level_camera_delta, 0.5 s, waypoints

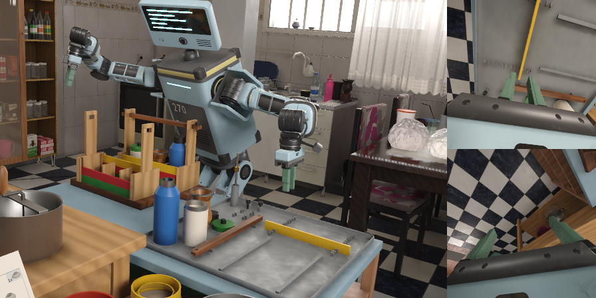R -669 260 2141, -22 97 -10, 38 0 -93, 110. L 236 452 1439, 5 100 -2, -57 1 -82, 24. Base. Camera 1397, 2 23 97, 100 -7 0

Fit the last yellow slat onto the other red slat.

R500501500500500500500 L561576451503500504500 B500500500
